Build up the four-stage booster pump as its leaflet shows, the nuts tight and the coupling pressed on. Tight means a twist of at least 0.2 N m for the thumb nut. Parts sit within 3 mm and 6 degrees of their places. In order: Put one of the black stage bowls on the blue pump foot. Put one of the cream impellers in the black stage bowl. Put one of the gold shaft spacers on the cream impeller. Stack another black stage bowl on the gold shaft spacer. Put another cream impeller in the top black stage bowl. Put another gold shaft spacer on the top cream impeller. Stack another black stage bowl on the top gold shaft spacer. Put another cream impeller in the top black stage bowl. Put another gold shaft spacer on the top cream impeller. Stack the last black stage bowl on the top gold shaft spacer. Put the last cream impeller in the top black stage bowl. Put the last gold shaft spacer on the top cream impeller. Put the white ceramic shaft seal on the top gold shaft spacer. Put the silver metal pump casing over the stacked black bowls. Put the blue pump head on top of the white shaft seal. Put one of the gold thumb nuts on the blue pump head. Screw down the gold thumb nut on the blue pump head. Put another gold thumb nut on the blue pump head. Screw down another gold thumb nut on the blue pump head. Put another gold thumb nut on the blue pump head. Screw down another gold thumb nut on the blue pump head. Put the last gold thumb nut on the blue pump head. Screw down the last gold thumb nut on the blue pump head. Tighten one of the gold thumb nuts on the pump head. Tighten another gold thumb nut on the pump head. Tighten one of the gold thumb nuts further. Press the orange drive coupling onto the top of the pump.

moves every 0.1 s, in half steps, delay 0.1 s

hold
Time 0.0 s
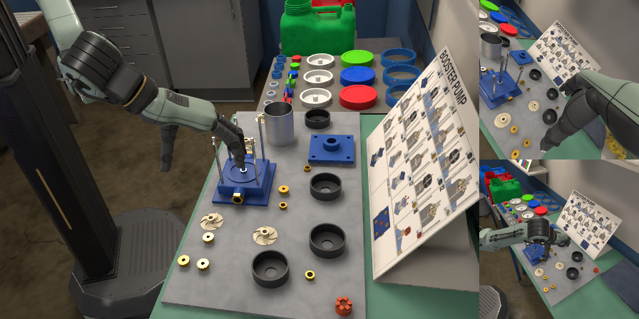C537 R470614403500600500599500515115t519487648i527625649m505626650r484626645e403589463

R501500502
B500500499
hold
R501500502 B501500497
R503500503 B501500496
R503500503500498500500 B501500496
R504498505 B501500495
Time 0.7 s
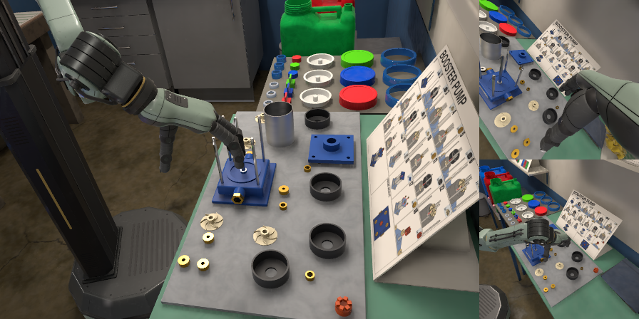C537 R470614402500600500599500514115t519487648i527625649m505626650r484626645e403589463

R505498509500498500500 B501500494
R505500509 B501500494
R507500508500498500500 B501500493
R509500510500498500500 B501500492
R510500512500498500500 B501500491
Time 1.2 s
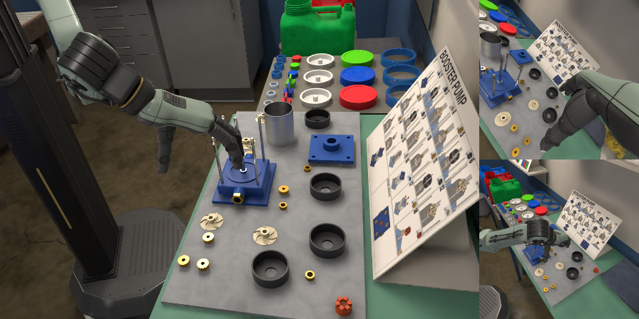C537 R469614402500600500599500514115t519487648i527625649m505626650r484626645e403589463

R510500514500496500500 B502500491
R511498515500496500500 B502500490
R514500517500496500500 B502500489
R514500517500496500500 B502500489
R514500517500496500500 B502500488
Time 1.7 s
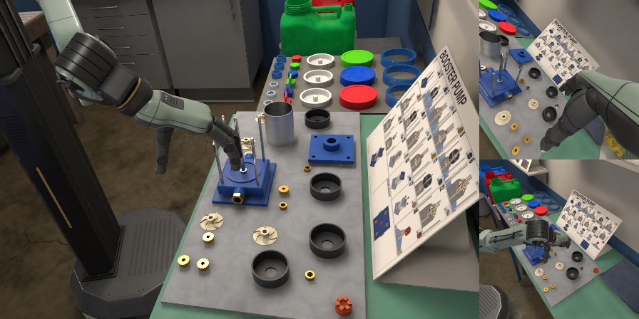C537 R469613401500600500599500514115t519487648i527625649m505626650r484626645e403590462

R516500518500496500500 B502500487
R517500520500496500500 B502500486
R518500524500494500500 B502500486
R520500523502494499500 B503500485
R520500523502494499500 B503500485
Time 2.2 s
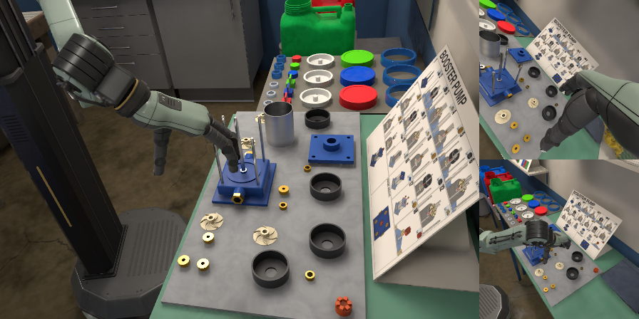C537 R468614400500600499599500513115t519487648i527625649m505626650r484626645e403591462

R522500525500494500500 B503500484
R523500526500494500500 B503500484
R521498527500494500500 B503500483
R523498528500494500500 B503500482
R523500528500494500500 B503500481
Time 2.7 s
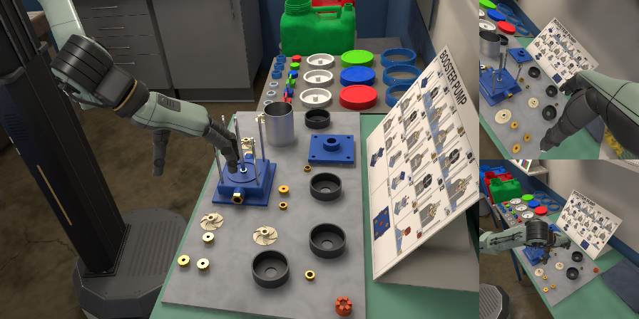C537 R467613400500600500599500513115t519487648i527625649m505626650r484626645e404592461

R523502528500492500500 B503500481
R526500530502492499500 B504500481
R528498531502492499500 B504500481
R529500533500492500500 B503500480
R527500534500492500500 B503500479
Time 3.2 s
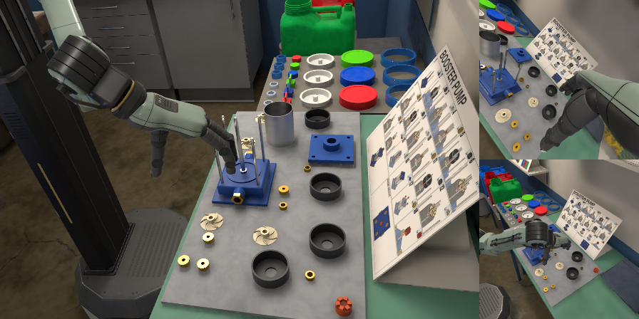C537 R467613399500600500599500512115t519487648i527625649m505626650r484626645e404594460

R527500534500494500500 B504500479
R530500535500492500500 B504500479
R531500534500492500500 B504500478
R531500534500492500500 B504500477
R530500537502490499500 B504500477
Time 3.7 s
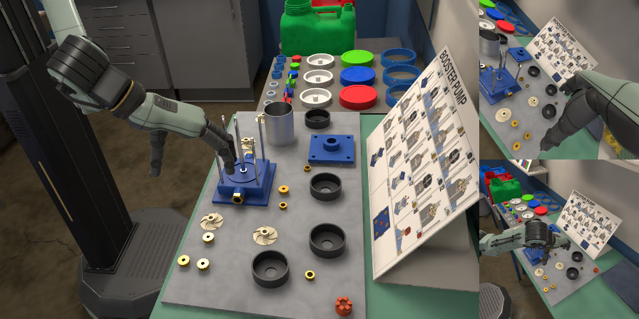C537 R466613399500600499599500511115t519487648i527625649m505626650r484626645e405596460

R533500538502490499500 B504500477
R532500536500492500500 B504500477
R535500538500492500500 B504500477
R535500539500490500500 B504500476
R533500540500490500500 B504500476
